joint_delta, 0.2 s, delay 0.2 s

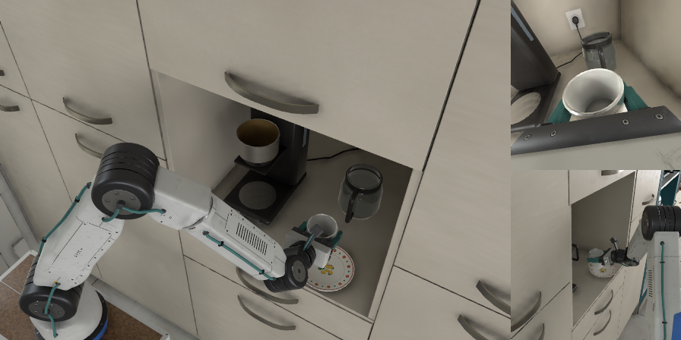R joints 59 28 113 103 57 40, 725 -495 105, 95 0 -31, 0 -100 0, 74. Camera -72 -778 1172, 60 37 -71, 52 -85 -1

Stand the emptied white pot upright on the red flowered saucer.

R544544477469526487490
